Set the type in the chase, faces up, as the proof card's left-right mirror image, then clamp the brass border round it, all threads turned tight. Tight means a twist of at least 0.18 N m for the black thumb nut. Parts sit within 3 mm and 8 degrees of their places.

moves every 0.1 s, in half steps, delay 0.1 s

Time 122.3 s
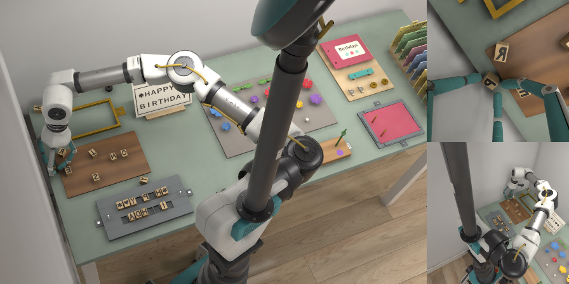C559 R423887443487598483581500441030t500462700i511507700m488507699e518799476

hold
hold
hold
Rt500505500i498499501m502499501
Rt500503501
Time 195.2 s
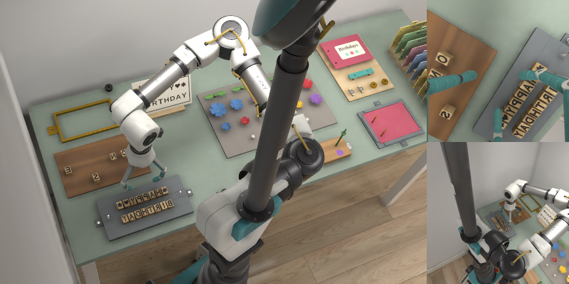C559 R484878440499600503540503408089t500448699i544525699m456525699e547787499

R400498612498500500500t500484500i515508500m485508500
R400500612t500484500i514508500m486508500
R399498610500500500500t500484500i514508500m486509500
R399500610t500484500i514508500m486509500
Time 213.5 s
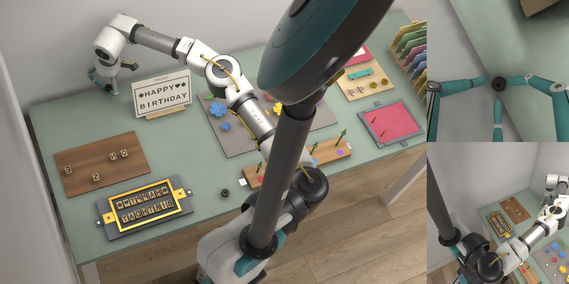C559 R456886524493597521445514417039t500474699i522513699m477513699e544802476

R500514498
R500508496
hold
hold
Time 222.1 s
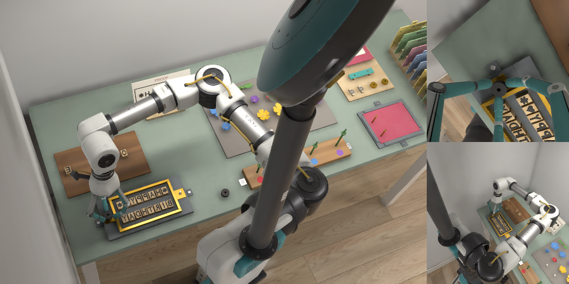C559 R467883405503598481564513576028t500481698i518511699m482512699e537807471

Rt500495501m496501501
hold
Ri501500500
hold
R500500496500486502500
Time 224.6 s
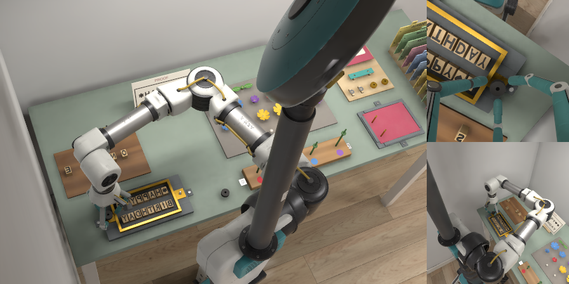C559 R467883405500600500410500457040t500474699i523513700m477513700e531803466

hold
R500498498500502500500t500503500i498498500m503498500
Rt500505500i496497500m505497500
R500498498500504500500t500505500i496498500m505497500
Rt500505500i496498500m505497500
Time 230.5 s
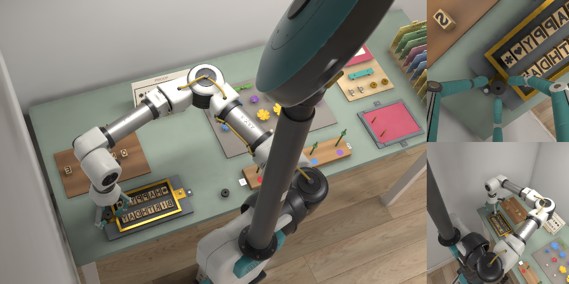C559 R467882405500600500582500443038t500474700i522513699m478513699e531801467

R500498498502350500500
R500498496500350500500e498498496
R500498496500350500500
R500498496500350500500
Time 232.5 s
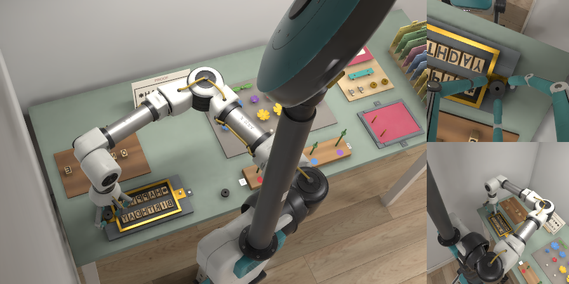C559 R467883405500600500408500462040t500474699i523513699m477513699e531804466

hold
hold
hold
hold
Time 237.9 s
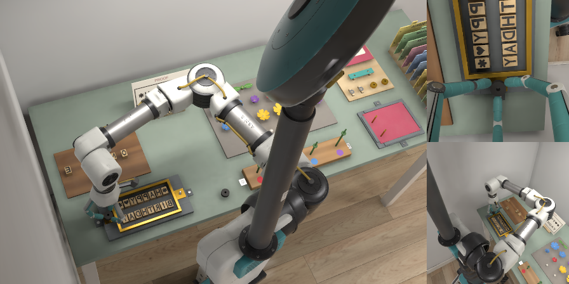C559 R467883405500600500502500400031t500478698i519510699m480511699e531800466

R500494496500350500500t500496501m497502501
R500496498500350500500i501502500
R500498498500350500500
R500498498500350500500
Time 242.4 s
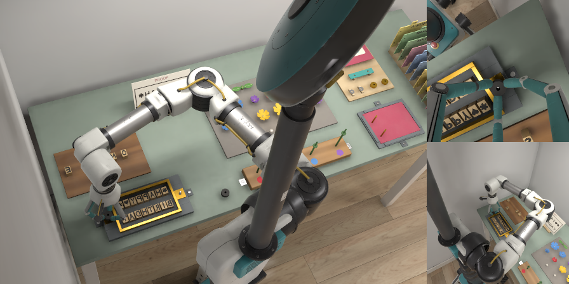C559 R467883405500600500433500574021t500484699i515508699m485508699e531804467

R500498498500650500500
R500498498502650500500t500512496i484492494m516490494
R500498498502650500500t500511496i485493494m515490494
R500498498502650500500
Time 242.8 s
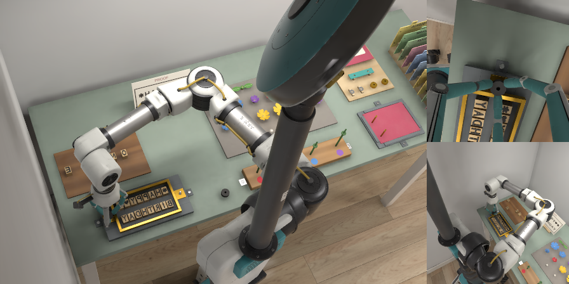C559 R467883405500600500511500599020t500484699i515508699m485509699e531803466

R500498498500650502500
R500498498500650502500
R500498498500650500500
R500498498502650500500
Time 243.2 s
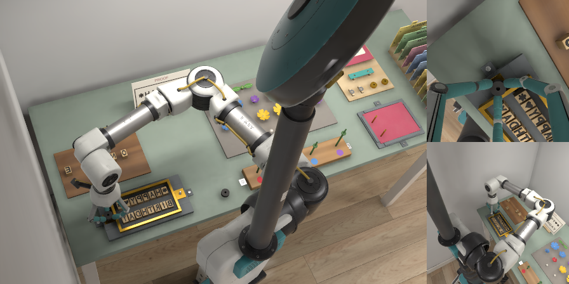C559 R467883405500600500581500558020t500484699i515508699m485508699e531803467

R500498498502650500500
R500498498502650500500
R500498498500650500500
R500498498500650500500
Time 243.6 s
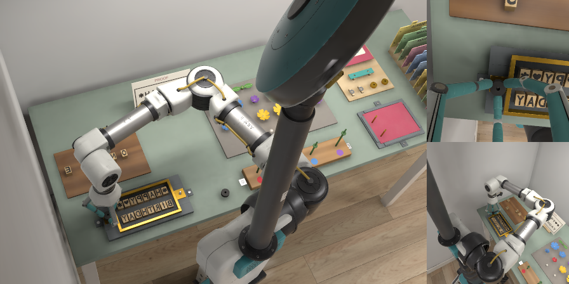C559 R467883405500600500598500479020t500484699i515508699m485508699e531802466

R500498498500650500500
R500498498500650500500e502490502
R502498498502650500500
R502498498502650500500
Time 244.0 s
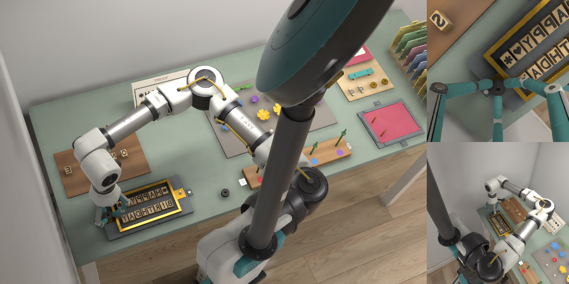C559 R467883405500600500549500413020t500484699i515509699m485508699e531801467

R502498496502648500500
R500498496500648500500t500513497i484491494m517490494
R500498496500642500500t500511497i486492495m515491495
R500498498500604500500t500513496i483491494m517490494
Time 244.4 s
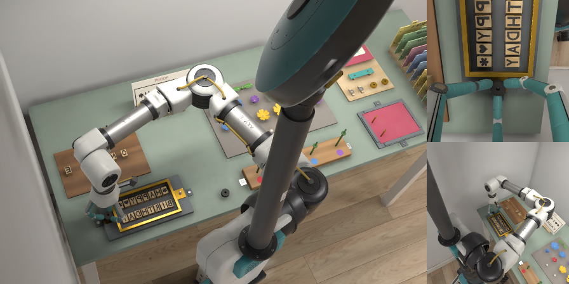C559 R467883405500600500469500405020t500484699i515508699m485508699e530800466

Rt500511497i485493495m515491495
hold
R502498496500506500500
hold
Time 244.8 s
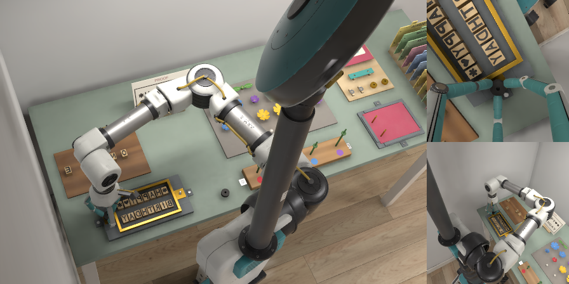C559 R467883405500600500438500421021t500484699i515508699m485509700e531800466

hold
Rt500512496i484492494m516490494
Rt500506498i492496497m508495497
Rt500500501i501500500m501500500
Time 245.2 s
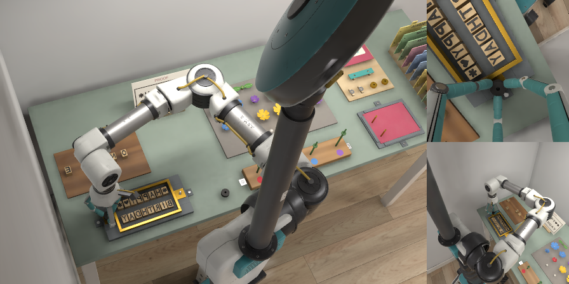C559 R467883405500600500438500422021t500484699i514509699m485509700e531800466

R500498496500474500500t500499500m499501500
R500498498500430500500t500499500i501501500m499501500
R500498498500390500500t500498499i502501500m499501500
R500496498500364500500t500498500i503501500m498501500
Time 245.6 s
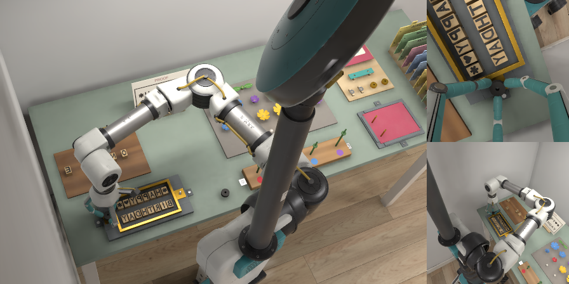C559 R467883405500600500463500407026t500481699i516510699m483510700e531800466

R500494498500356500500t500493500i506503500m494503500
R500494498500352500500
R500496498500350500500
R500498498500350500500
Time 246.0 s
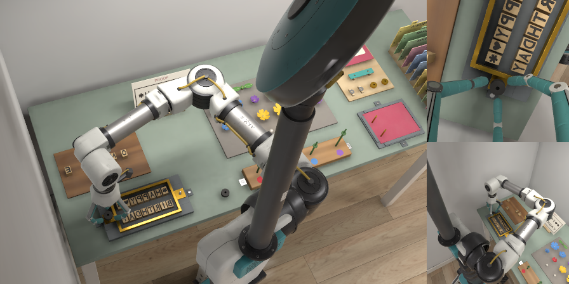C559 R467883405500600500543500410039t500474699i522513699m477513700e531801467

R500498498500350500500
R500498496500350500500
R500498496500350500500m500500499
R500498496500350500500
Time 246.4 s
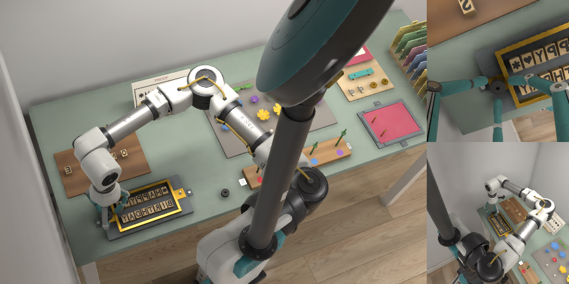C559 R467883405500600500596500472039t500474699i522513699m477513700e531802467

R500498498500350500500
R500498498500352500500
R500498498500352500500
R500498498500350500500
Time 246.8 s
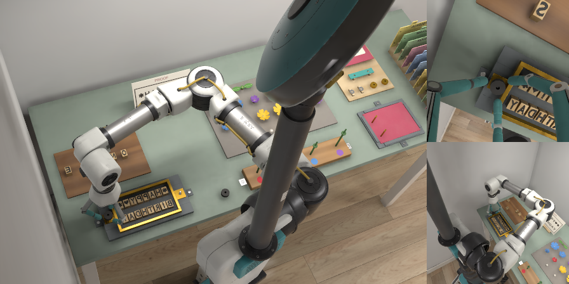C559 R467883405500600500585500552039t500474699i522513699m477513699e531803467

R500498498500350500500
R500498498500350500500
R500498498500350500500
R500500498500350500500e502498502
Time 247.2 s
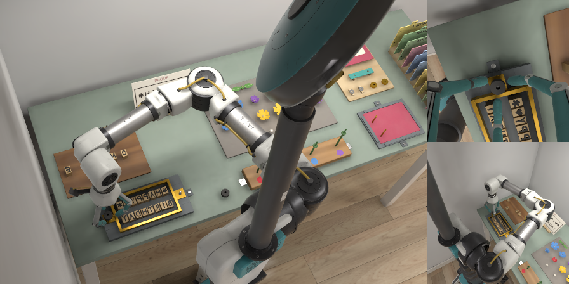C559 R467882405500600500518500598039t500474699i522513699m477513699e531803467

R500500498500350500500
R500502498500350500500
R500502496500350500500
R500502496500350500500
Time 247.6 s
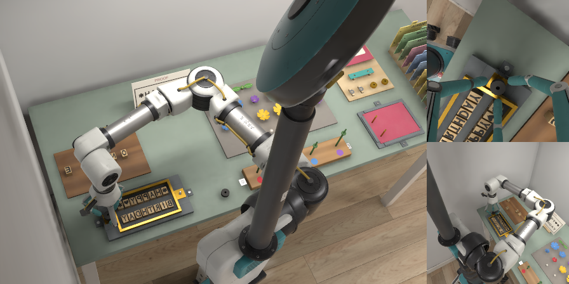C559 R467883405500600500438500579039t500474699i522513699m477513699e531803467

R500502496500352500500
R500500498500352500500
R500500498500350498500
R500498498500350498500
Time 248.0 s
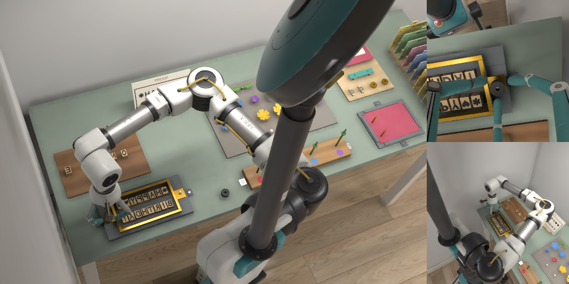C559 R467883405500600500400500507039t500474699i522513699m477513699e531804467

R500498496500376500500
R500498496500420500500
hold
hold
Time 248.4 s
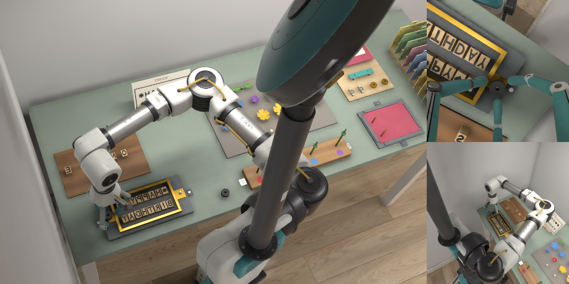C559 R467883405500600500411500454039t500474699i522513699m477513699e531804467

hold
hold
R502500498t500503500i498499500m502499500
R502500498500502500500t500505500i496498500m504498500
Rt500505500
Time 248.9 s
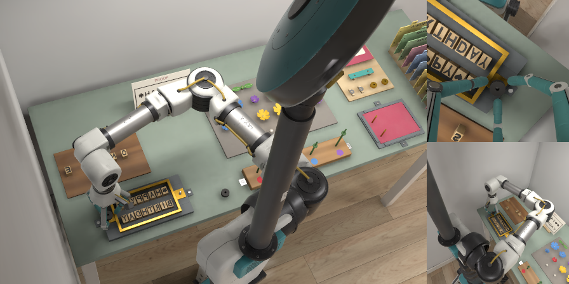C559 R467883405500600500412500453034t500477699i520512699m479512699e531804467

R500500498500504500500t500505500i496498500m504498500
Rt500505500i496498500m504498500
R500498498502504500500t500505500i496498500
R500498498t500501500i496498500m504498500
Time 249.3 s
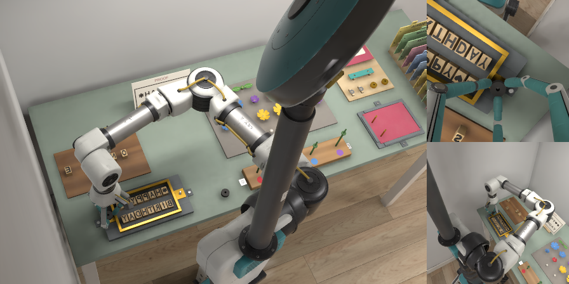C559 R467883405500600500411500455024t500483700i516509699m484510699e531804467

R500498498500510500500t500499500i501500500m504498500
R500500498500544500500t500505498i495497498m504497498
R500500498500586500500t500512496i488493495m510494496
R500498498500620500500t500514496i484492495m513491495
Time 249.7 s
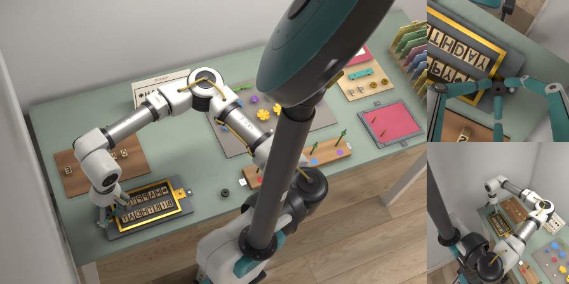C559 R467884405500600500404500473021t500484699i516508699m486510699e531804467

R500498498500638500500t500512496
R500498498500646500500m512490495
R500498498502650500500i484494495e500494500
R500498498502650500500t500513496i482493493m514489494
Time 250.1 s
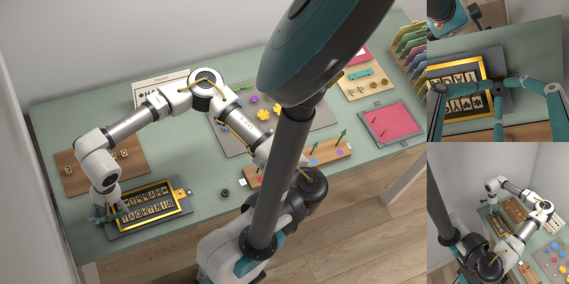C559 R468884405500600500413500550020t500485699i516508699m486510699e531804467

R500498498502650500500t500514495i480492492m516487493
R500498500500650502500t500516495i478490492m518486492
R500498500500650502500
R500498500500650500500i478491492
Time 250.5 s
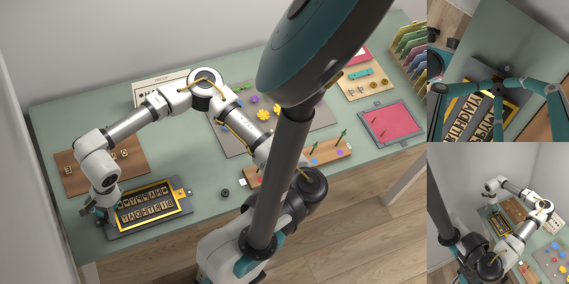C559 R467884405500600500479500598020t500485699i515508699m486509699e531804467

R500498500500650500500
R502498500500650500500
R502498498502650500500
R502498498502650500500
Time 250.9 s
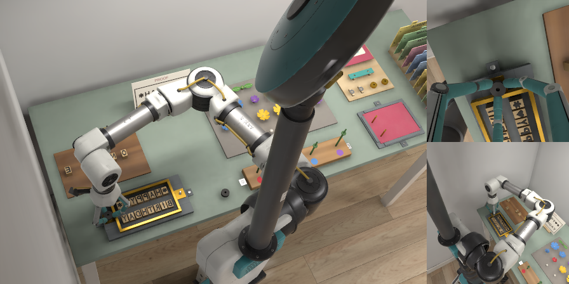C559 R467884405500600500559500581020t500484699i515508699m485509699e531804467

R502498498502650500500
R502498498500650500500e500494500
R502498498500650500500
R502498498500650500500
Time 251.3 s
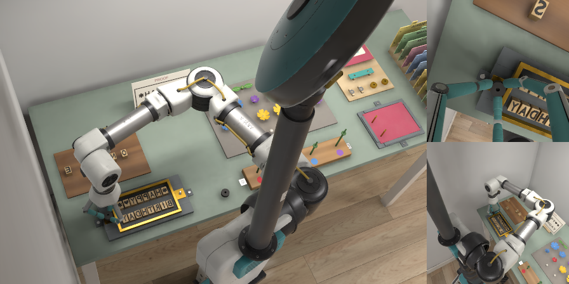C559 R467884405500600500599500510020t500484699i514508699m485508699e531803467

R502498496500650500500
R502498496500650500500
R502498496500650500500t500511497i485495495m513491495
R502498496500650500500t500513496i483494494m515489494
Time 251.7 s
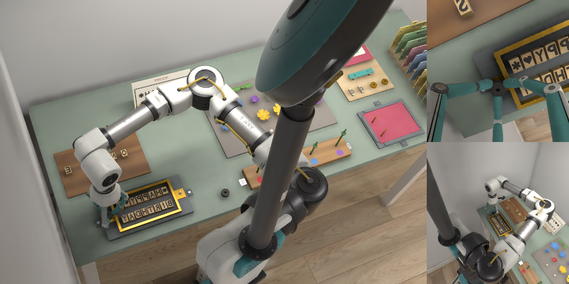C559 R467884405500600500574500433020t500484699i514508699m485509699e531803467

R500498496500650500500t500515495i481493493m517488493
R500498496500650500500t500517494i479492492m519487492
R500498496500650500500
R500498496500650500500t500516495
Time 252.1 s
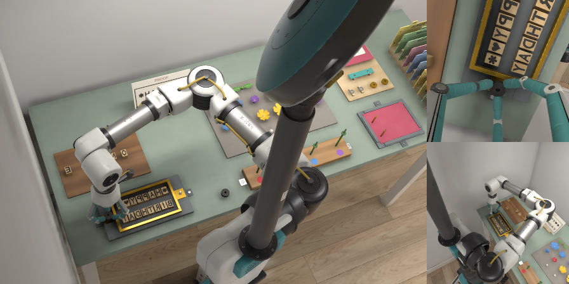C559 R468884405500600500499500400020t500485699i514508699m485508699e531802467

R498498496500642500500i480491492m520487492
R498498496500604500500
hold
hold
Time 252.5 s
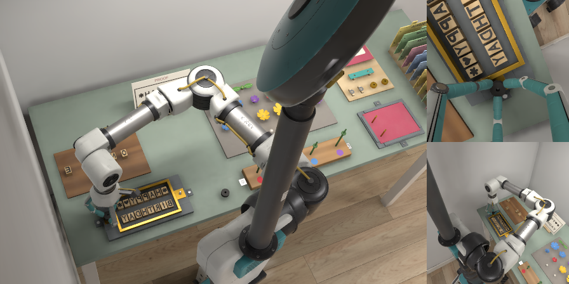C559 R468884405500600500440500420020t500484699i514508699m485508699e531802467

hold
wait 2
Rt500508497i490495496m510494496
R498498498502490500500t500501500i500500501m500500501
R498498498502450500500t500499500i501501500m499500500
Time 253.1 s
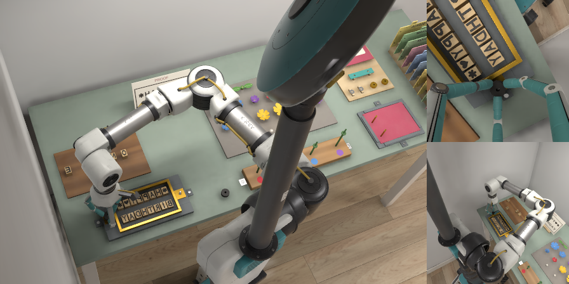C559 R467884405500600500437500422021t500484699i515508699m485508699e531802467

R500498498500406500500t500499500i501501500m499501500
R500498498500370500500t500499499i501501499m499501499
R500496498500354500500t500498500i502501500m498502500
R500494498500348500500t500493500i506503500m494504500
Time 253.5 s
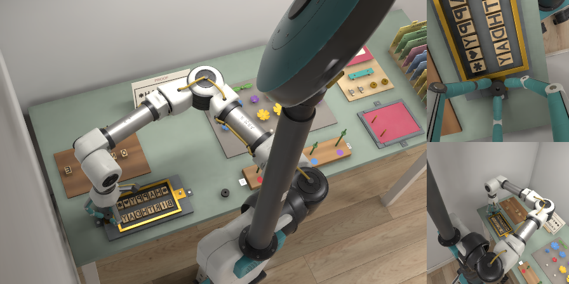C559 R467884405500600500483500401025t500481699i516510699m483509699e531803467

R500494498500346500500
R500496498500346500500i504502500m497502500
R500496498500344500500e502496502
R500498496502344500500
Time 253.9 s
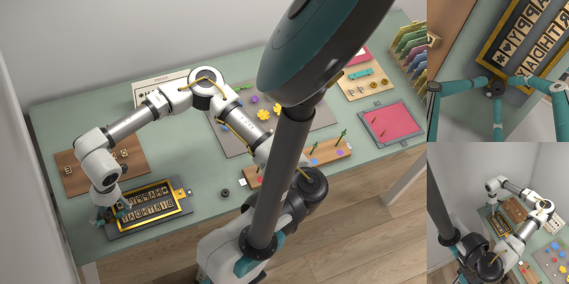C559 R467883405500600500564500423038t500474699i522513699m477513699e531803467

R500498496502344500500
R500498496500346500500
R500498498500346500500
R500498498500346500500
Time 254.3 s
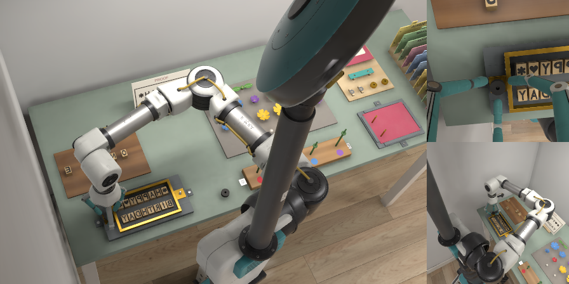C559 R467883405500600500600500499039t500474699i522513699m477513699e531803467

R500498498500346500500
R500498498500346500500
R500498498500346500500
R500500498500344500500
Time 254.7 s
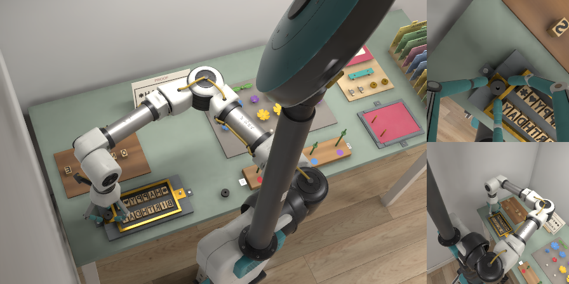C559 R467883405500600500566500576039t500474699i522513699m477513699e531803467

R500500498500344500500
R500500498500344500500
R500502498500346500500
R502502498500346500500
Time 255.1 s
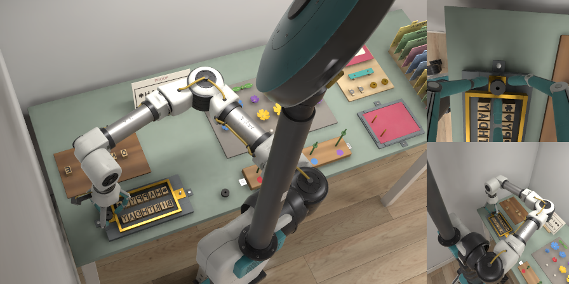C559 R467883405500600500484500599039t500474699i522513699m477513699e531804467

R502504496500346500500
R500502496500346500500
R500500496500346500500
R500498498502344500500
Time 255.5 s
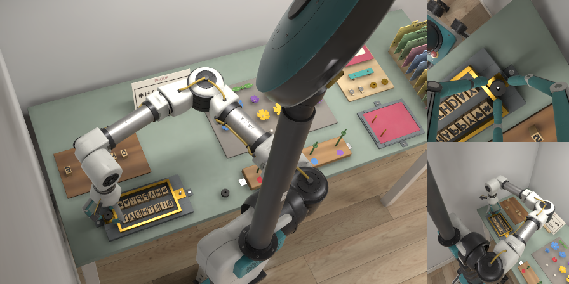C559 R467884405500600500415500552039t500474699i522513699m477513699e531805467

R500498498502352500500
R500498498502392500500
hold
hold
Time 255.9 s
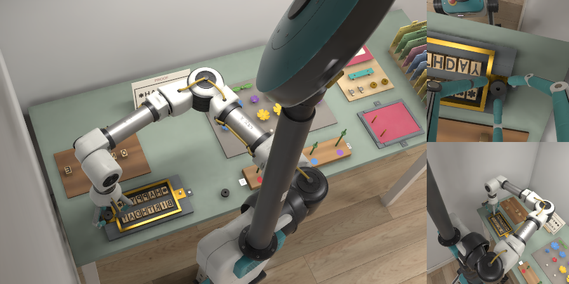C559 R467884405500600500402500480039t500474699i522513699m477513699e531805467

hold
hold
hold
R500500496500488498500t500505500i496498500m504498500
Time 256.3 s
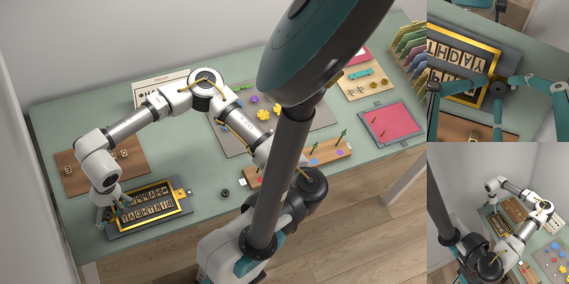C559 R467884405500600500403500475039t500474699i522513699m477513699e531804467

R500502496500480498500t500510500i491495500m509495500
R500502496500480500500t500505499i493496498m507496498
R500500496500490500500t500500501i500500501m501500500
Rt500502500i498499500m502499500
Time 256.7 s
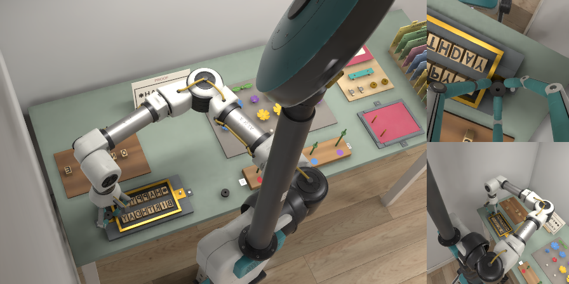C559 R467884405500600500406500466025t500480699i516509699m484509699e531805467

R500498498500502500500t500512497i486492496m514492496
Rt500521492i474485489m526485489
R500498498500504500500t500521492i475486489m525485489
Rm526485489
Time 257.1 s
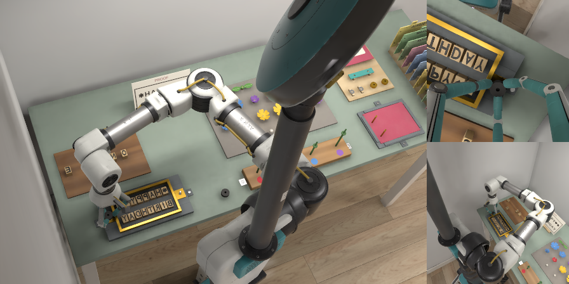C559 R467884405500600500405500467020t500484698i514508699m486509699e531805467

R500498498500510500500i475486489m526485488
R500498498500544500500m526484488
R500498498500584500500
R500498496502618500500t500514495i479491492m519486492e500494500
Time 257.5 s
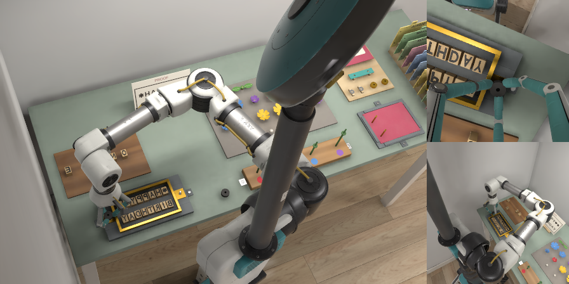C559 R467884405500600500401500487019t500484698i515506699m487510698e531805467

R500498496502636500500i478492492
R500498496502644500500i478493492
R500498498500646500500
R500498498500648500500
